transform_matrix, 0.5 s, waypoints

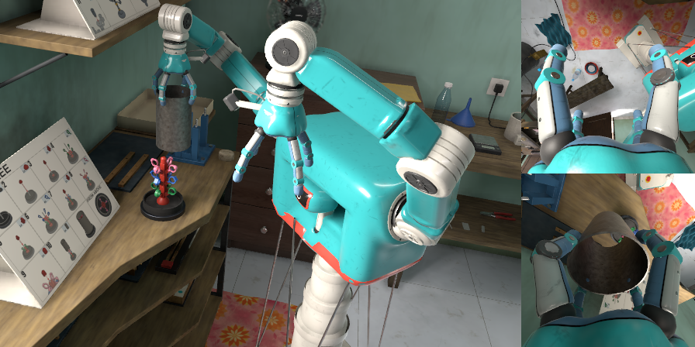R 339 -420 1146, 0 0 -100, 81 59 0, 95, tips 0 -55 123, 55 0 124, 0 53 123, -53 0 123. L 413 203 1260, 0 0 -100, 0 -100 0, 126, tips 0 73 123, 73 0 123, 0 -73 123, -73 0 123. Base. Camera 864 817 1679, -49 -72 -49, -85 51 10
right matrix: -0.592 0.806 0.000 0.339 0.806 0.592 0.000 -0.420 0.000 0.000 -1.000 1.146; gripper: 0.095; thumb: 0.000 -0.055 0.123; index: 0.055 0.000 0.124; middle: 0.000 0.053 0.123; ring: -0.053 0.000 0.123
left matrix: 1.000 -0.001 -0.003 0.413 -0.001 -1.000 -0.002 0.203 -0.003 0.002 -1.000 1.260; gripper: 0.126; thumb: 0.000 0.073 0.123; index: 0.073 0.000 0.123; middle: 0.000 -0.073 0.123; ring: -0.073 0.000 0.123
base: 0.000 0.000 0.000

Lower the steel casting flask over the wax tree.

right matrix: -0.766 0.642 -0.005 0.395 0.642 0.766 -0.003 -0.353 0.001 -0.006 -1.000 1.165; gripper: 0.080; thumb: 0.000 -0.028 0.120; index: 0.015 0.000 0.116; middle: 0.000 0.012 0.115; ring: -0.012 0.000 0.115
left matrix: 1.000 -0.002 -0.003 0.413 -0.002 -1.000 -0.003 0.204 -0.003 0.003 -1.000 1.260
